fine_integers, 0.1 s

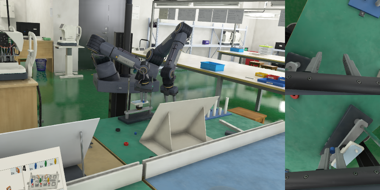R 399 27 905, -22 14 -97, -53 -85 0, 13. L 361 232 880, -24 31 -92, 79 61 0, 52. Base. Camera 1974 -493 1389, -92 30 -26, 29 95 7
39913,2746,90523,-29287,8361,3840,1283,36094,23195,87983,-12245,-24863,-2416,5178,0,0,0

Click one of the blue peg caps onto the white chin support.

35448,4538,91885,-29274,8334,3914,0,35761,25374,87491,-12177,-24851,-2536,5178,4,-5,-3
